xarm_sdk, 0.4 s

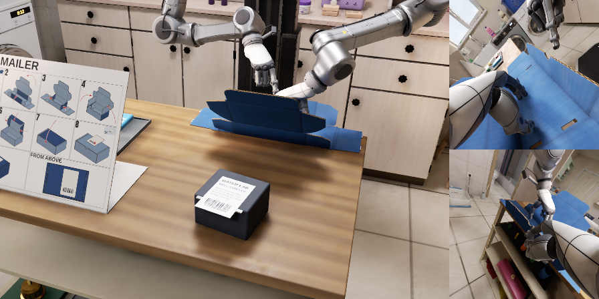R 337 89 838, 5 14 -99, 86 50 11, 0, tips 28 89 96, 25 119 132, 5 44 69, -10 43 72. L 538 184 819, 13 -2 -99, 4 100 -2, 55, tips 13 -15 134, 25 -86 135, 7 -87 135, -11 -43 71. Base. Camera 1655 338 1410, -82 -24 -51, -29 96 1
right.set_servo_cartesian([336.7, 88.5, 838.3, 173.5, -5.7, 120.5])
right.set_gripper_position(0)
right.move_thumb(28.2, 88.5, 96.4)
right.move_index(24.8, 118.8, 132.4)
right.move_middle(5.4, 43.6, 69.5)
right.move_ring(-10.5, 43.4, 71.8)
left.set_servo_cartesian([537.6, 184.2, 819.1, -178.8, 7.6, 178.1])
left.set_gripper_position(453)
left.move_thumb(12.7, -14.9, 133.8)
left.move_index(25.4, -85.9, 135.0)
left.move_middle(7.3, -87.0, 134.9)
left.move_ring(-11.1, -43.0, 71.2)
base.move(0.0, 0.0, 0.0)

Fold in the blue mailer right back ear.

right.set_servo_cartesian([354.9, -20.9, 882.4, 181.9, -12.2, 118.9])
right.move_thumb(28.3, 90.8, 94.3)
right.move_index(24.8, 116.1, 133.6)
right.move_middle(6.3, 42.7, 69.9)
right.move_ring(-10.9, 42.8, 72.4)
left.set_servo_cartesian([537.0, 185.1, 811.4, -180.0, 7.6, 178.0])
left.set_gripper_position(489)
left.move_thumb(12.9, -14.9, 133.8)
left.move_index(26.4, -94.5, 135.9)
left.move_middle(7.3, -87.1, 135.0)
left.move_ring(-11.1, -43.0, 71.1)
base.move(0.1, 0.2, 0.0)
